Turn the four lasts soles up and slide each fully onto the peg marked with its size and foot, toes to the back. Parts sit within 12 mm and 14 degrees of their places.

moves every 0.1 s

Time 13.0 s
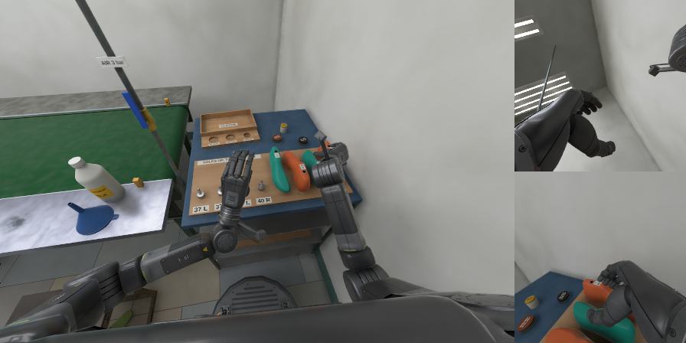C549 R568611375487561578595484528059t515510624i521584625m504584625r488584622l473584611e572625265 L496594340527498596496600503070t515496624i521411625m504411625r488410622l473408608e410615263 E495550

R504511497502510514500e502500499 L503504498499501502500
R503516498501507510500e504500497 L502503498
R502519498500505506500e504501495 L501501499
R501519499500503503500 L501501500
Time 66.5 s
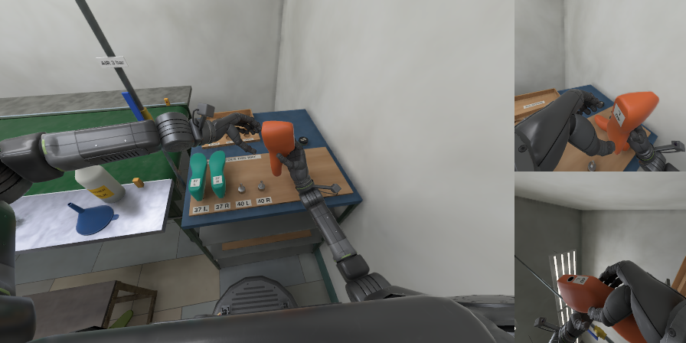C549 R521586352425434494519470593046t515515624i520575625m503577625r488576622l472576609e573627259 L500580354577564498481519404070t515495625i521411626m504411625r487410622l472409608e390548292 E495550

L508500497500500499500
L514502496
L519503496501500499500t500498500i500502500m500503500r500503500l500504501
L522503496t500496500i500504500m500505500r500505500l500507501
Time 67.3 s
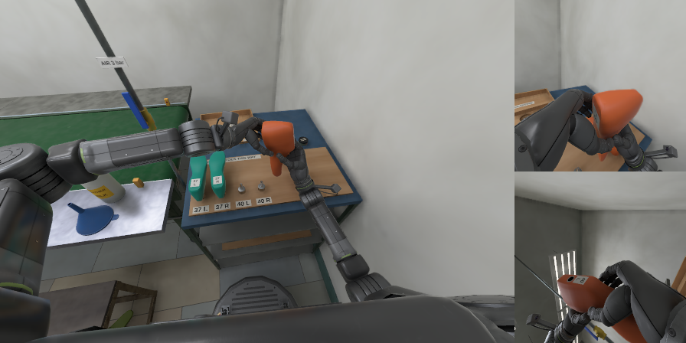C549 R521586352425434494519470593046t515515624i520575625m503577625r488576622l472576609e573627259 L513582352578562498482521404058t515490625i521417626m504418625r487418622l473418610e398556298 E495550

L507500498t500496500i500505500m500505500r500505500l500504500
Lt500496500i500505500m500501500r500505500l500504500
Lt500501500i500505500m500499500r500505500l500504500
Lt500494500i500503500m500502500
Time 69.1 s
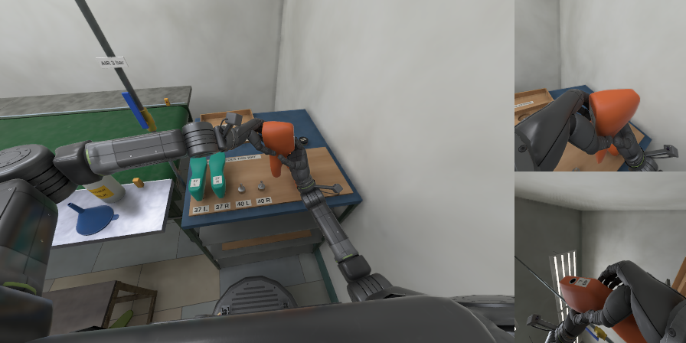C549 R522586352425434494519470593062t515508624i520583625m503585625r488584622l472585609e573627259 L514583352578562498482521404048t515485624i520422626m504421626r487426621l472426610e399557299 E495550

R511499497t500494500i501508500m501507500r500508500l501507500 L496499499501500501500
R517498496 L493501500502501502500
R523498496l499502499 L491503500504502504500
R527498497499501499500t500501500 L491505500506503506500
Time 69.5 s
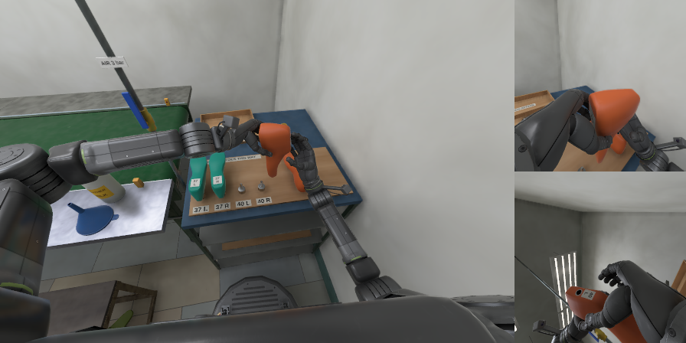C549 R530585351425434495520470593071t515503624i521589625m504590625r487589622l473589609e578626258 L511584352575566500479523405048t515485624i520422626m504421626r487426621l472426610e398556298 E495550

R524499500498503498500 L492507499509504509500
R516500505495506496500 L493509499511505511500
R506502511492508495500 L493510500512506513500
R499503517490511493500 L493511500513507514500
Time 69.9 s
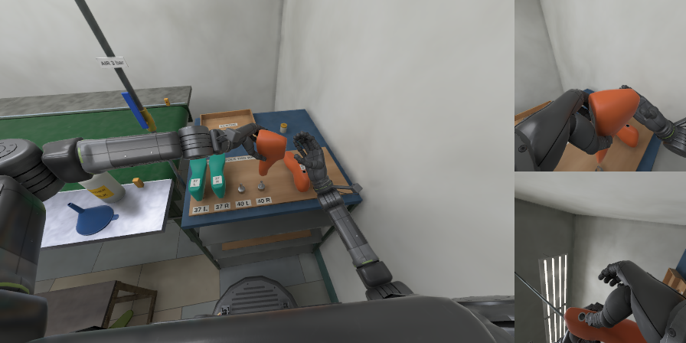C549 R535586355421439507526476594070t515504624i521589625m504590625r487589622l473588609e583625255 L508589353564577505468533411048t515485624i520422626m504421626r487426621l472426610e397553298 E495550

R495505520489513491500 L493510500514507514500
R495507520487513490500 L492510500514507514500
R496508518487513491500 L492509500513506515500
R497508517487513491500 L492510500513506515500
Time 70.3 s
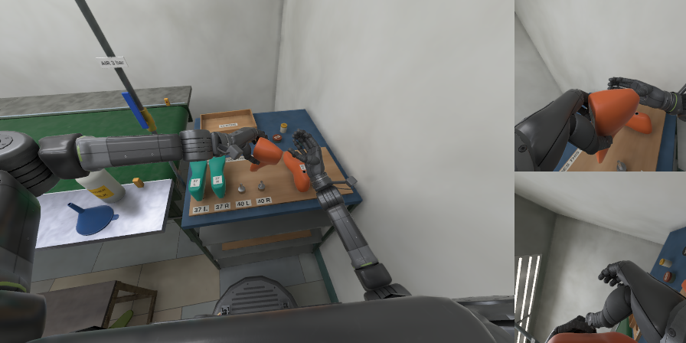C549 R533590364417453531541488590070t515504624i521589625m504590625r487589622l473588609e582625254 L505595354548587515452540422048t515485624i520422626m504421626r487426621l472426610e398550298 E495550

R499509517487513491500 L492510501513507515500e502485502
R500510517487513491500 L491509502513507515500
R501511515486513491500 L490508503513507515500
R503510514486513491500 L490507502513507515500
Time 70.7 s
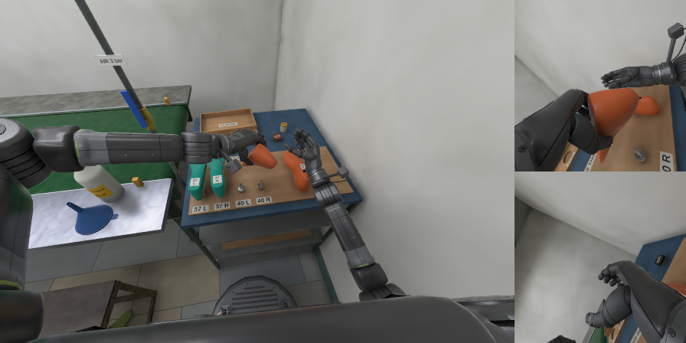C549 R534594372420471553556498583070t515504624i521589625m504590625r488589622l473588609e579626254 L500599356531591528436542435048t516485624i520422626m504422626r488427621l472426610e399544299 E495550

R504512511486512490500e495497502 L489508502512506515500
R505513510486512491500e495497503 L490507502512507515500
R506512509486512491500 L490506502512507515500
R506513508486512491500 L490507502512507516500
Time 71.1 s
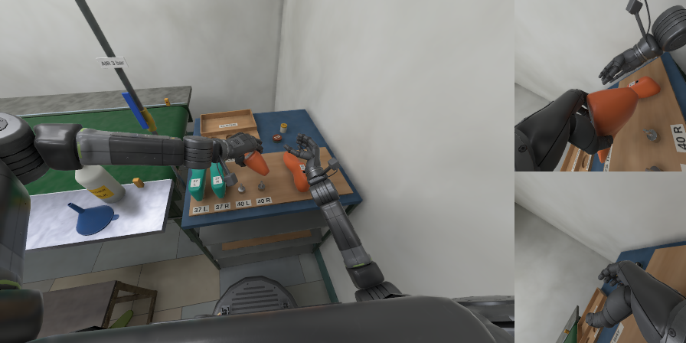C549 R536602377428493569569506572070t515504624i521589625m504590625r488589622l473588609e577626255 L496604358515590541422536449048t516485624i521422626m504422626r488427621l472426610e400542300 E495550

R507511506486512490500 L490505503512507516500
R507512503485511491500 L490505503512507515500
R508512502485511491500 L490504503512507515500
R508511500485511490500 L491504502512508516500t500467491i500520496m500512496r500503500
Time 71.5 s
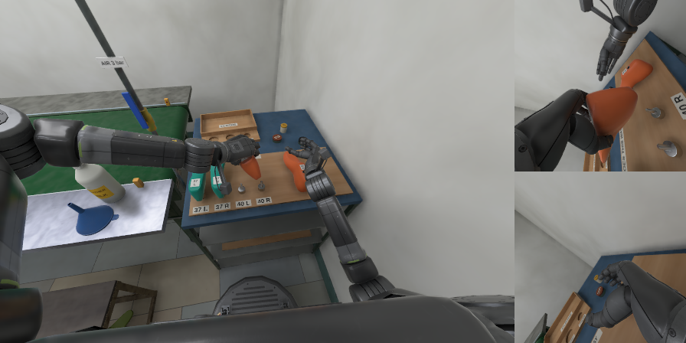C549 R540608379441517579581509558070t515504624i521589625m504590625r488589622l473588609e574627258 L491606360501584554411525462048t517485624i521422626m504422626r488427621l472426610e402538300 E495550

R508510499485511490500e492499512 L491503502512508516500
R508509497485510490500e493498514 L491503502512508516500
R507508496485510490500e497496516 L491503501511508515500
R508507494485510490500e503494519 L492502501511508515500
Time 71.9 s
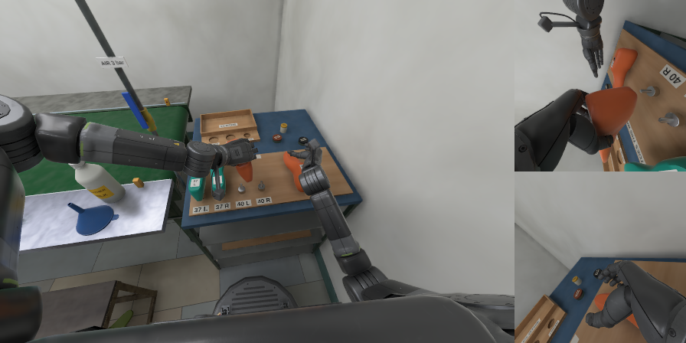C549 R544613378457541580589508544070t515504624i521589625m504590625r488589622l473588609e572626263 L487608362490573568403510476048t517485624i521422626m504422626r488428622l472426610e404535301 E495550

R508505493485510489500e501494520 L492504501510507514500
R508504492485509489500e494495518 L494508501509506512500
R507502491485509489500e490495518 L496512501507505510500
R506501490485509489500e497492522 L497516500505504507500
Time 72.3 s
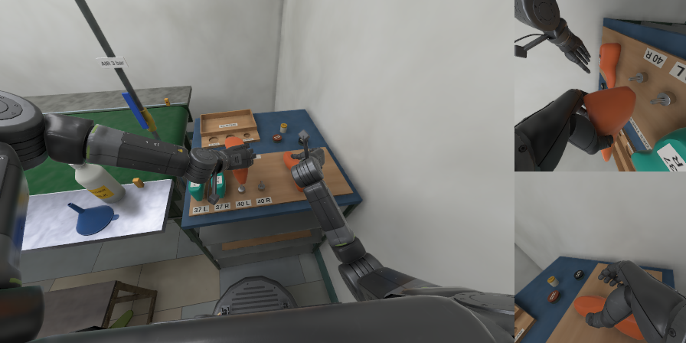C549 R548616375475563574595501531070t515504624i521589625m504590625r488589622l473588609e570624270 L485612363485563576401496484048t517485624i521422626m504422625r488428622l472426610e406535302 E495550

R505503490486508490500e503491521 L498518499503502504500t498467491m501512497r500503500
R505506491489506492500e502493515 L499518499
R504511493492504494500 L500513499
R503516495495503496500 L500508498r500501500
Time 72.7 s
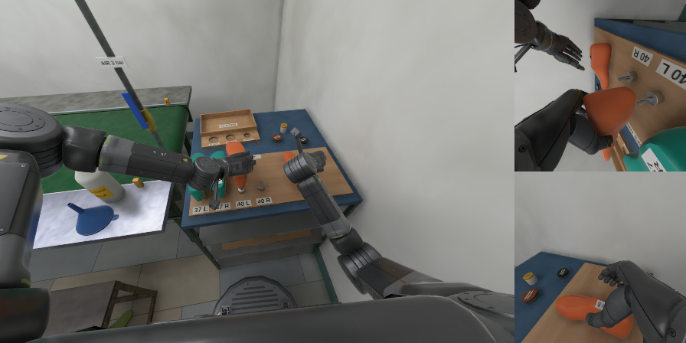C549 R550619372487574566597496524070t515504624i521589625m504590625r488589622l473588609e571621276 L484619363485562577401494485048t516485624i522422626m504422626r487429622l472426610e407541304 E495550

R501516497 L500502498
R500512498
R500506499
hold
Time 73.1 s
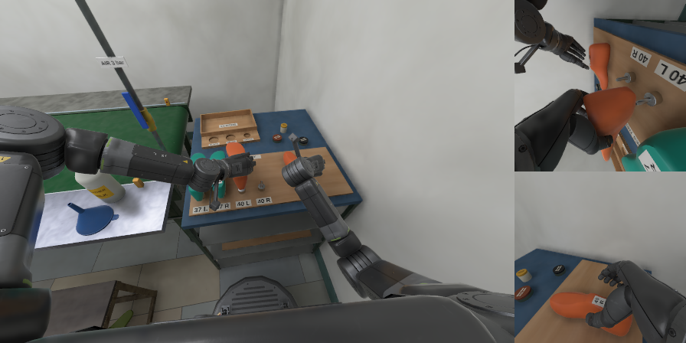C549 R550624372489575565597494523070t515504624i521589625m504590625r488589622l473588609e570622274 L484620363485562577401494485048t516485624i522422626m504422626r487429622l472426610e407542304 E495550

hold
L500498499
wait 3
L500497498
L500496498
hold
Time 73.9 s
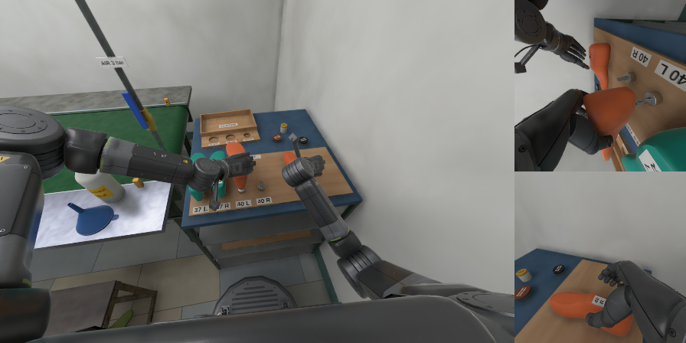C549 R550625372489575565597495523070t515504624i521589625m504590625r488589622l473588609e570622274 L484620363485562577401494485048t516485624i522422626m504422626r487429622l472426610e407542304 E495550

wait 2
R500500499 L501498499501500500500
R500502500 L501499499503501500500
R500506502 L501500499505501500500
R499510503 L500501498507501501500
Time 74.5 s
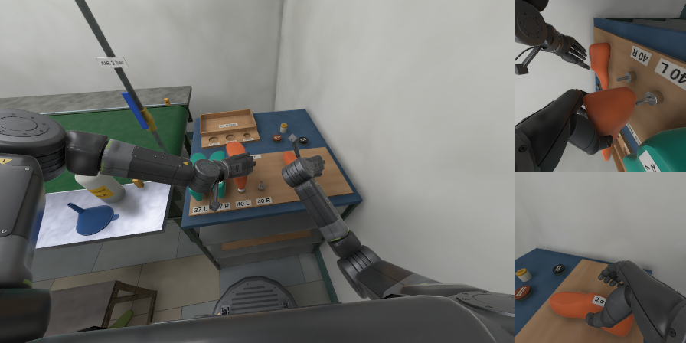C549 R550626372489575565597495523070t515504624i521589625m504590625r488589622l473588609e570622274 L484620363485559579401495486048t516485624i522422626m504422626r487429622l472426610e406544303 E495550

R499514504 L500502498508501501500e497512499
R499516504 L500502498508502500500
R500516503 L501504498506501500500
R500515502t500503500i500497500m500497500r500498500l499500500e501499499 L501506498
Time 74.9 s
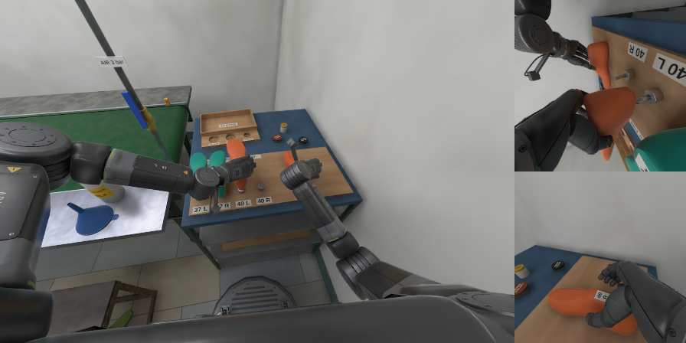C549 R550632374489575565597495523070t515504624i521589625m504590625r488589622l473588609e570623273 L485621363487551585401496487048t516485624i522422626m504422626r487429622l472426610e405549303 E495550

R500513500500500500500t500505500i500495500m500495500r500495500l499498500 L501511499t498467491m500513496
R501512499i500495500m500495500l500498500 L500515500499500501500
R500510499t500505500i500495500m500495500r500495500l500500499 L501518500498501501500
R500507499t500502500i500498500m500499500l499501498 L501518500497501501500t498475494i499515497m500510497r500501500
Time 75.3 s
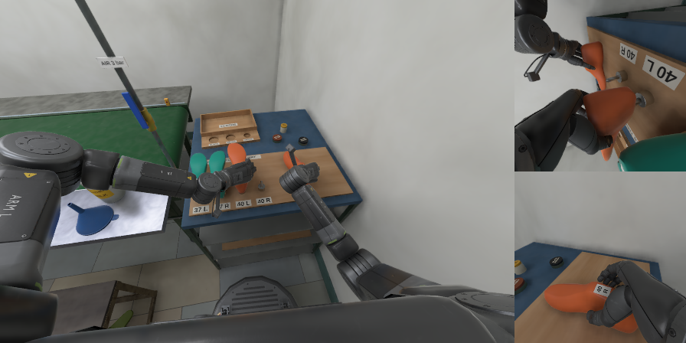C549 R550638375489575565597495523059t515509624i521583625m504584625r488584622l474582611e570623272 L485628364486552584401495487048t515485624i522422626m504422626r487429622l472426610e406554303 E495550

R500504499t501512499i500494500m500497500 L501513500498500501500t499491499i500505499m500503499r500501500
R500502499t500501500i500499500m500500501l499503498 L500506499t500501500i500499500m500499500r500499500l500499500
Rt501508500i500495500m500496500l500501499 Lt500501500i500499500m500499500r500498500l500498500
Rt500496500i500502500m500499500 Lt500502500i500499500m500498500r500497500l500497500
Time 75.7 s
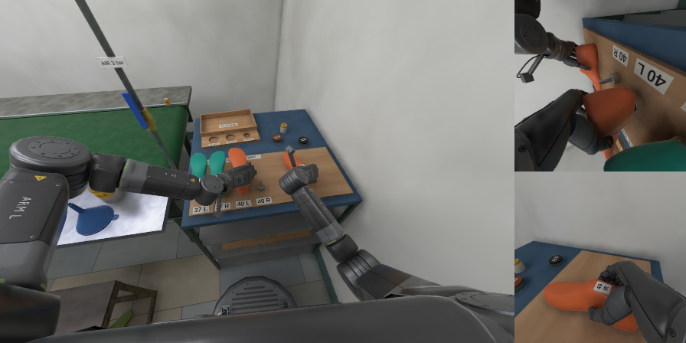C549 R550639375489575565597495523050t515515624i521579625m504582625r488582622l473585609e570623272 L485632364486553583401494487052t516487625i522420626m504420626r487428622l472425610e407557304 E495550

Rl500499500 Li500498500m500498500r500497500l500497500
Rt500499500i500495500m500495500r500495500l500494500 L500500499t499504500i500496500m500496500r500495500l500495500
Rt499500500i500495500m500495500 Lt499505500i499496500m500496500r500489500l501494500
Rt500501500i500495500m500495500r500495500l500494500 Lt499503500i499498500m500498500l501495500
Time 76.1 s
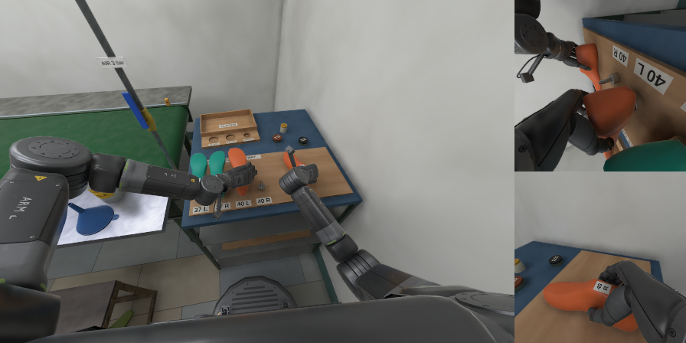C549 R550639375489575565597495523048t515514624i521577626m504577625r488579622l473579609e570623272 L485632364486553583401493487059t516491625i522416626m504416626r487421622l473419610e407557304 E495550

R500499499i500501500m500495500r500495500l500494500 Li499500500l500495500
Rt500499500i500501500m500495500r500495500l500494500 Lt500499500
Rt500506500i500496500m500499500r500494500
Rt501520497i500489498m500497499 Ll500499500
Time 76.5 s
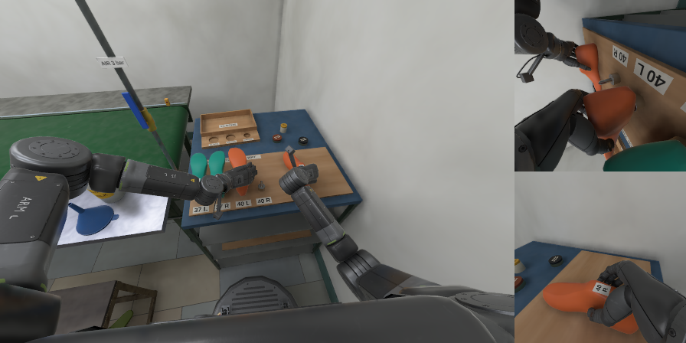C549 R550639375489575565597495523047t515513624i521576626m504574626r488573622l473573609e570623272 L485632364486553583401493487060t515491625i521416626m504416626r487415622l473414610e407557304 E495550

Rt502532493i499483497m500494498r500496499
Rt502533491i499484496m500492497r500494498 L500498499
Rt502534490i499482495m500490497l499498500 L500496499
Rl499497500 L500491499r501500499e500491501
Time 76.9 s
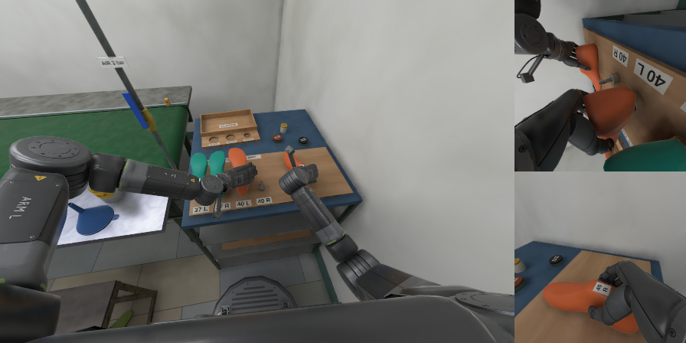C549 R550639375489575565597494523042t516517624i521573625m504574625r487573622l473572609e570623272 L485632364486553583401493487060t515491625i521416626m504416626r487415622l473413610e407557304 E495550

R501498499r501495499 L500484498e499484501
R501495499i500482496 L501477496e499479501
R501492499 L501472494
R500485500 L501473494
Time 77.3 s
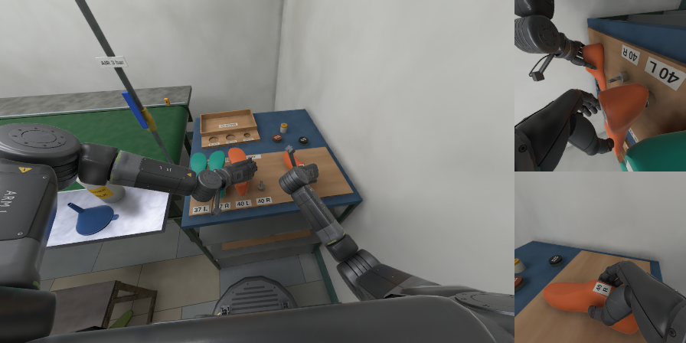C549 R550639374489576564597495523042t516517624i521573625m503574625r488573622l472570609e570623272 L485624363486553583401493487060t515491625i521416626m504416626r488415621l473413610e406549304 E495550

R500476499 L501479496
R499470499 L500488497
R500465499e501494512
R499469499e501494512
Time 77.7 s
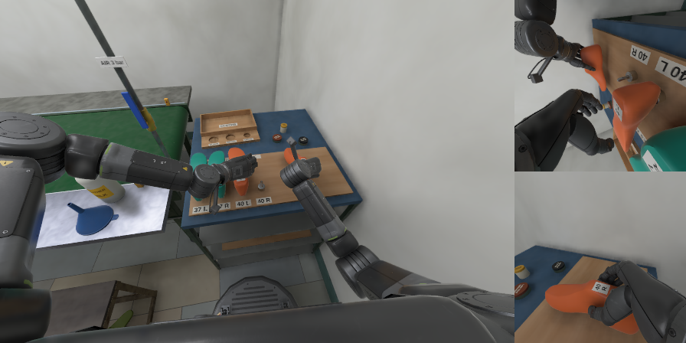C549 R550629375489576565597495523042t516517624i521573625m503573625r488573622l472570609e569622275 L485618362486553583401493487060t515491625i521416626m504416626r488415621l473413610e406544303 E495550

R500478499
R499488498t501534490l501498500
R500493498
hold
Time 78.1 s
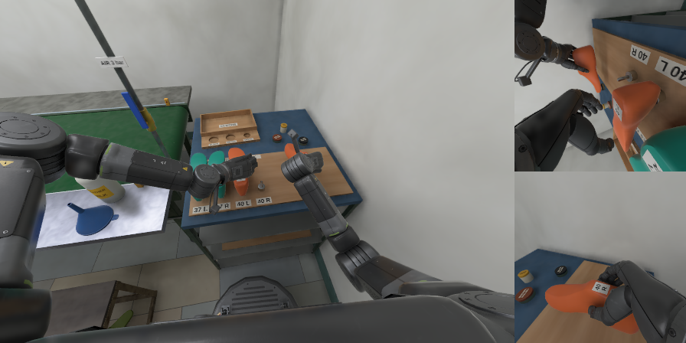C549 R550623374489576564597495523042t515517624i521573626m503573625r488573622l473570609e569621277 L485618362486553583401493487060t515491625i521416626m504416626r488415621l473413610e406545303 E495550

hold
hold
R500498499
hold
L500500499
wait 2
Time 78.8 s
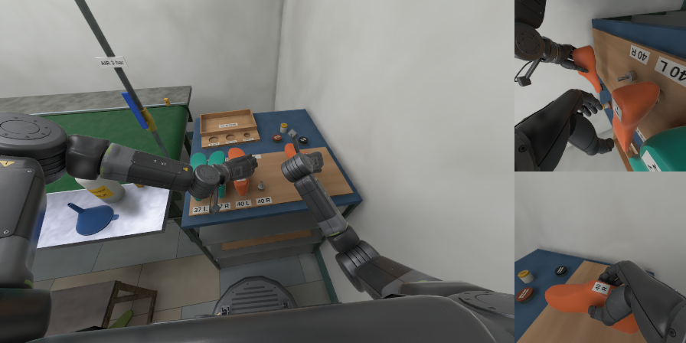C549 R550623374489576565597495523042t515517624i521573626m503573625r488573622l473570609e569621277 L485619362486553583401493487060t515491625i521416626m504416626r488415621l473413610e406545303 E495550

hold
R500495499 L500497499t500505500i500495500m500495500r500495500l500496499
R500493499500500502500 L500495499500500499500
R499491498500500505500t501534490l499498500 L501494499500499497500l500496499
R499493498500500508500 L502493499501497494500l500499500
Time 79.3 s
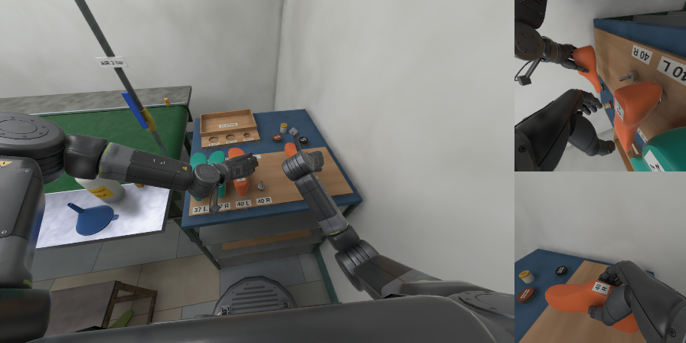C549 R550622374487576564597498523042t515517624i521573626m503573625r488573622l472570609e569621277 L485618362486554583401495487069t515495625i521411626m504411626r488411621l472409609e405545303 E495550

R498496498499500513500e504498502 L503494499502495491500l500499500
R497500498499501517500e509497502 L504494499503494488500
R496501498499501519500 L505495498503494486500
R494502497498500520500 L506495498504494485500
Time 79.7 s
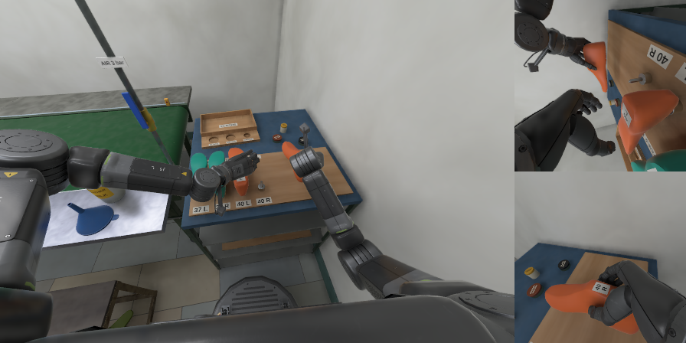C549 R548622374474573563596515522042t515517624i521573625m503573625r488573622l472570609e571621277 L487616362488553584402508481070t515496625i521411626m504411626r488410621l472408608e402553301 E495550

R493502497498500521500e498502496 L506494498504494484500e495528494
R492501497498500521500e507500498 L506494497504494483500e496526493
R492500497498499520500e507500499 L506493496505495483500e496526492
R491498497498499520500e499502497 L506493496505496484500
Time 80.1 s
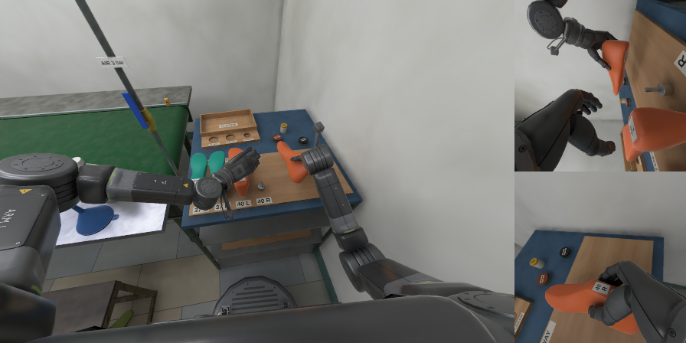C549 R544623374452563561587545521042t515517624i521573626m503574625r488573622l472570609e572621276 L490613361493551586410534473070t515496625i521411626m504411626r488410621l472408608e400563298 E495550

R490497496497499521500e497502497 L506491495505497483500
R489496496497499521500e505499498 L506490495505498483500
R489496496497499520500e505500498 L507490494505499483500
R489495496497499520500e500501497 L507489493505500483500
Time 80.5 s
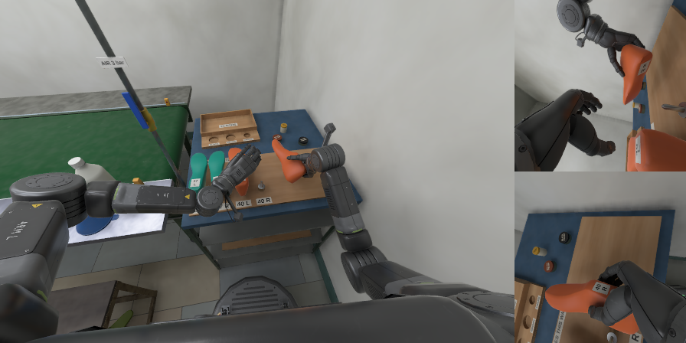C549 R539622372435550557570569519042t515517624i521573626m503574625r488573622l472570609e572621275 L493610360502545589421556473070t515496625i521411626m504411626r488410621l472408608e400573295 E495550

R489493495497499520500e504500498 L507490492505501484500
R489492495497499520500e506500498 L506489492505501484500
R491491495496499520500e501501498 L506489491504502483500
R491490494496498521500e495502497 L506488490504503483500
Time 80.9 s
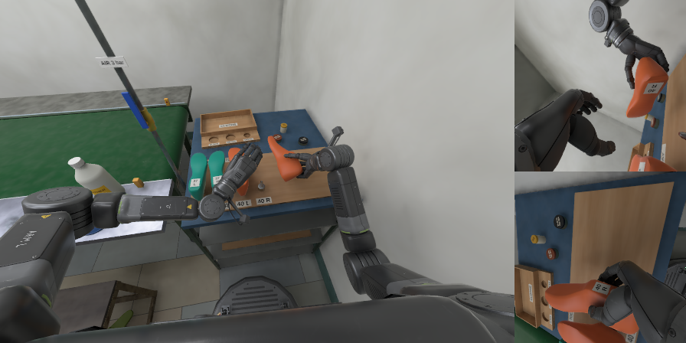C549 R535620371424535555551585517042t515517624i521573626m503574625r488573622l472570609e573622274 L495606357511539591434572477070t515496625i521411626m504411626r488410621l472408608e400580292 E495550

R491488494496498521500t500533490m501490498l501498500e503500497 L506488490504503483500
R491488494496499520500e505500498 L505489489504503483500
R493487495496499520500e500501498 L505489489503504484500
R493486494495499520500e495502498 L506489490503505484500
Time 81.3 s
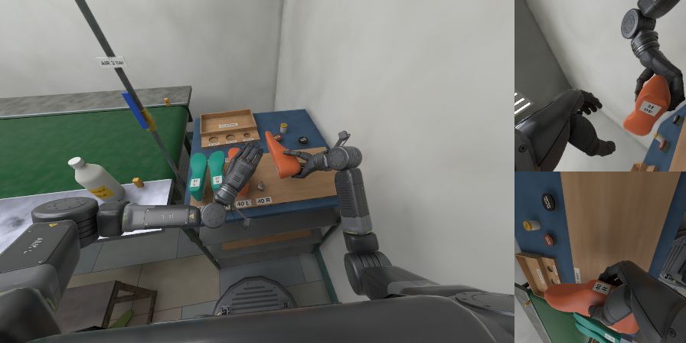C549 R530615369415512552521597511042t515517624i521573626m504574625r488573622l472571609e573622273 L499601353525529592455588485070t515496625i521411626m504411626r488410621l472408608e401586289 E495550

R494485494495498520500e503500498 L507491493502505486500
R495485494495498520500e506500498 L509495496502504488500
R498486496496499518500 L512498503502502492500
R498486496496499515500 L515500508501501495500
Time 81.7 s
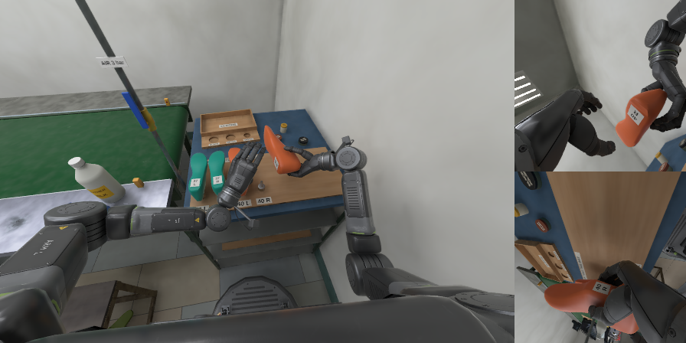C549 R528609367413495550497600504042t515517624i521573626m504574625r488573622l472571609e573622272 L502599352534522591469594489070t515496625i521411626m504411626r488410621l472408608e404589289 E495550

R498489497498499511500 L514501510
R498492497499499507500 L512502509
L508502507
R500497498500500501500 L505500504
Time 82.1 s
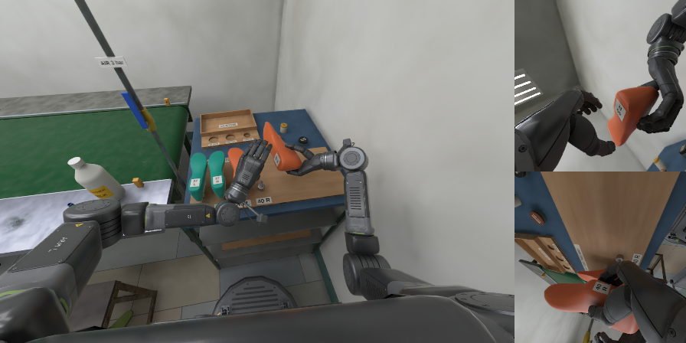C549 R528606366414485549483599501042t515517624i521573626m504574625r488573622l472571609e572623272 L507599356536521591471595489070t515496625i521411626m504411626r488410621l472408608e410591292 E495550

L502500501
hold
hold
hold
L502499501500501499500
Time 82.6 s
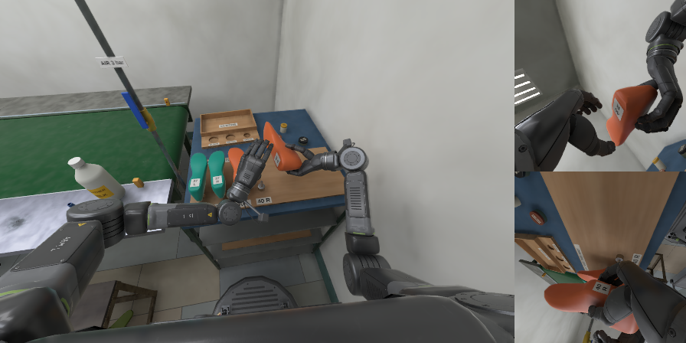C549 R528606366414485549483599501042t515517624i521573626m504574625r488573622l472571609e572623272 L508600357535521591471595489070t515496625i521411626m504411626r488410621l472408608e410591292 E495550

L506500503
L511502507500502499500
L515504510500502499500t500498500i500502500m500503500r500503500l500503501
L517503511t500496500i500504500m500505500r500506500l500505501
